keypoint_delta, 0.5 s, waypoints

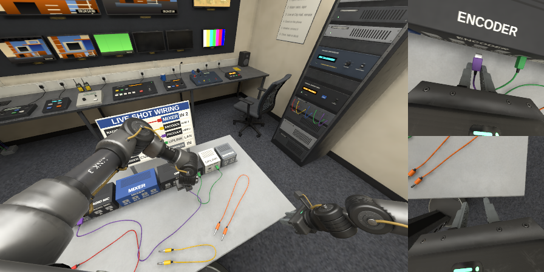R 360 670 202, -22 93 30, 82 1 57, 35. L -103 737 392, -14 94 31, 91 0 41, 19. Base. Camera 799, 0 67 74, 100 0 0

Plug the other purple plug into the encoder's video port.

R500500500 L494502514482499494517499509 B500500500
